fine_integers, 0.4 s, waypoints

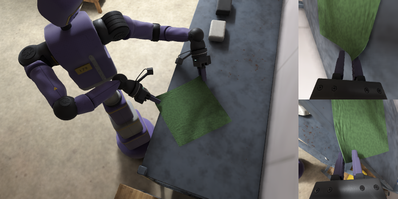R 298 197 1410, 53 60 -60, 76 -2 65, 15. L 305 419 1422, 75 -19 -63, -64 1 -77, 15. Camera 644 88 2189, -42 10 -90, 43 90 -11
29849,19703,141003,17247,21691,13868,1486,30451,41874,142201,-16572,18354,-9718,1460

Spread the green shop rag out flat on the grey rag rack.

29684,19564,141106,17348,21674,13788,1486,30033,41987,142235,-16569,18370,-9743,1489
